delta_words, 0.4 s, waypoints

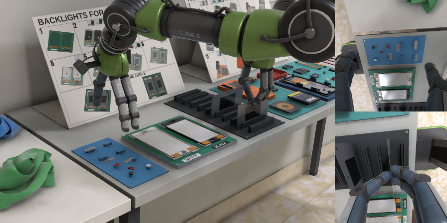R 238 488 1246, 0 100 0, 68 0 -73, 0, tips 0 -8 146, 12 7 147, -12 7 148. L -106 432 1005, 0 100 0, -56 1 83, 126, tips 0 75 145, 12 -74 147, -12 -74 147. Base. Camera 1366, 1 39 92, 100 -3 0

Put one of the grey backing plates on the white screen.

R left 3 up 71 near 2 cw 1t500510495i500492496m500492496 L right 0 B500500500
